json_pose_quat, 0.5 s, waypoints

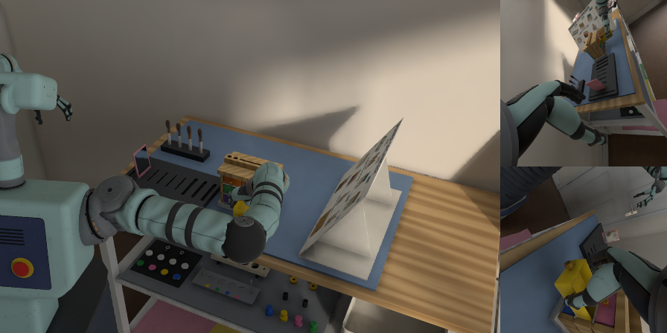R 367 -488 865, 37 -14 -92, 33 94 -1, 53, tips 12 5 105, 17 70 105, 3 71 105. L 541 102 1017, 2 -9 -100, -26 96 -9, 69, tips 12 1 105, 18 -80 105, 3 -80 105. Base. Camera -749 -574 1799, 82 5 -58, 8 -100 2
{"right": {"position": [0.367, -0.488, 0.865], "rotation": [0.199, 0.161, 0.966, -0.040], "gripper": 0.053, "thumb": [0.012, 0.005, 0.105], "index": [0.017, 0.070, 0.105], "middle": [0.003, 0.071, 0.105]}, "left": {"position": [0.541, 0.102, 1.017], "rotation": [0.005, -0.131, 0.990, -0.044], "gripper": 0.069, "thumb": [0.012, 0.001, 0.105], "index": [0.018, -0.080, 0.105], "middle": [0.003, -0.080, 0.105]}, "base": [0.000, 0.000, 0.000]}

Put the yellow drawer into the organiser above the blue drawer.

{"right": {"position": [0.373, -0.489, 0.865], "rotation": [0.199, 0.167, 0.965, -0.039], "gripper": 0.038, "thumb": [0.014, 0.022, 0.104], "index": [0.017, 0.059, 0.104], "middle": [0.003, 0.066, 0.104]}, "left": {"rotation": [0.005, -0.131, 0.990, -0.045], "middle": [0.004, -0.080, 0.105]}}
